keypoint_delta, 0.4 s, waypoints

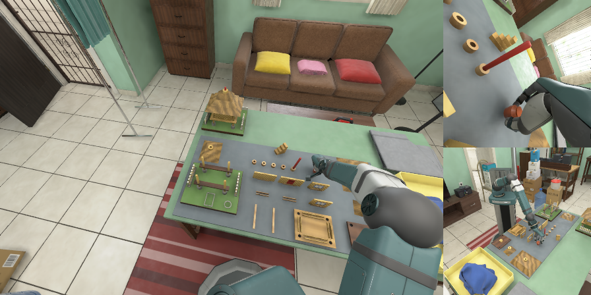R 474 762 410, 34 94 -1, 3 0 100, 13, tips 15 27 124, 16 66 126, 7 43 65. Base. Head 72 54. Camera 803, 0 81 58, 100 0 0

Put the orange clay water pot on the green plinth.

R457432482501500517498500491t502519495i502482495m500501498 B500500500
